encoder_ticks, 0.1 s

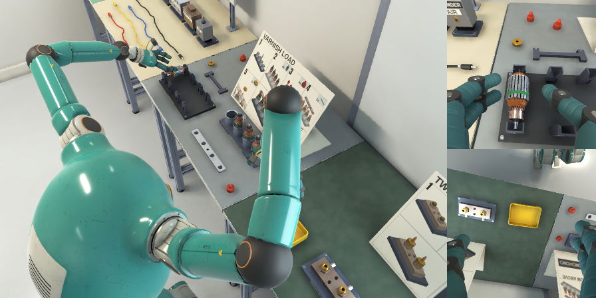R joints 37 136 25 106 -36 103 130, 328 -292 362, 0 0 -100, 0 100 0, 126, tips 0 -75 146, 12 74 147, -12 74 147. L joints 74 110 -72 95 -45 14 -126, 598 517 102, 78 -17 -60, -24 -97 -4, 50, tips 0 35 145, 12 -33 147, -12 -33 147. Torso joints 386. Base. Camera -135 -647 1144, 42 49 -76, 73 -68 -4
2467,3595,2328,3259,1637,3221,3528,126,0,-75,146,12,74,147,-12,74,147,2891,3296,1234,3131,1537,2211,620,50,0,35,145,12,-33,147,-12,-33,147,386,0,0,2048

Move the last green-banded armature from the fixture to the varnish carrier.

2467,3595,2328,3259,1637,3221,3527,126,0,-75,146,12,74,147,-12,74,147,2876,3292,1233,3109,1679,2210,444,50,0,34,145,12,-34,147,-12,-33,146,386,0,0,2048
